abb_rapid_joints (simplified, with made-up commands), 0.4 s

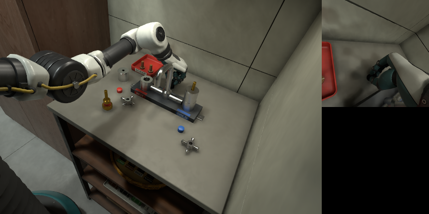R joints 56 5 37 -25 -67 52, 682 -360 34, 0 0 -100, 64 -77 0, 3, tips 16 38 124, 24 54 125, 6 57 126, -9 40 63, -21 39 57. Torso joints 353. Base. Camera 73 -540 500, 68 23 -70, 43 -90 11
MoveAbsJ [56.0,5.0,37.3,-25.4,-66.6,52.0], v10, fine, tool0;
g_MoveTo 3.1;
Set_thumb [15.8,37.6,124.2];
Set_index [24.0,54.3,125.1];
Set_middle [6.3,57.2,125.7];
Set_ring [-9.5,40.0,63.2];
Set_little [-21.2,39.0,57.3];
Set_torso [352.9];
Set_base [0.0,0.0,0.0];

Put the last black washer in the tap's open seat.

MoveAbsJ [52.8,6.3,49.1,-18.2,-70.4,38.3], v150, fine, tool0;
g_MoveTo 0.6;
Set_thumb [16.2,45.2,122.2];
Set_index [23.4,51.8,124.2];
Set_middle [6.3,51.2,123.7];
Set_ring [-10.4,40.1,58.4];
Set_little [-20.2,40.0,54.2];
